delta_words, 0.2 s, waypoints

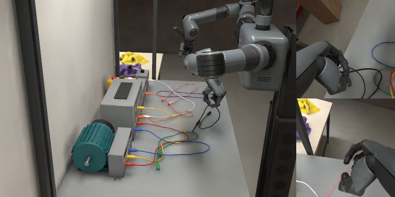R 203 646 2104, -36 93 -1, 39 17 91, 10, tips 17 28 107, 26 65 109, 6 44 75, -13 40 66. L 290 687 1498, -20 96 19, -77 -28 57, 0, tips 18 -37 109, 24 -49 110, 6 -45 63, -14 -43 57. Base. Camera 847, 0 40 92, 100 -1 0

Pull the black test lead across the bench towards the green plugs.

R right 0 open 1t500500500i500500500m500500499r500500500 L right 23 down 45 near 39 tipnear 3 tipright 2t503477484i498521481m500500500r500500500 B500500500
